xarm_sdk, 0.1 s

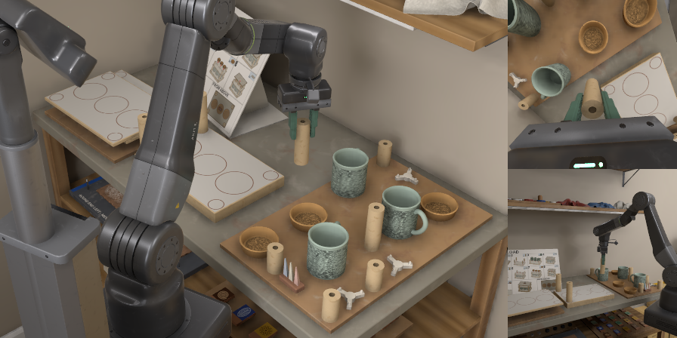R 591 -72 181, 0 0 -100, -66 75 0, 33. Base. Camera -771 -671 1142, 72 38 -58, 47 -88 1
arm.set_servo_cartesian([590.7, -72.4, 180.5, 180.0, 0.1, -138.9])
arm.set_gripper_position(258)
base.move(0.0, 0.0, 0.0)

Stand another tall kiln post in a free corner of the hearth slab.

arm.set_servo_cartesian([590.3, -25.5, 159.8, 179.9, 0.1, -139.9])
arm.set_gripper_position(0)
base.move(0.1, 0.1, 0.0)
